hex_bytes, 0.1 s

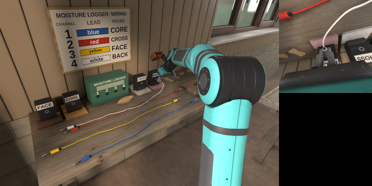R 149 472 972, -29 86 42, -82 0 -57, 13. Camera 540, 1 51 86, 100 -2 0

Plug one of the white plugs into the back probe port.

7D27FE81D800800800FFC
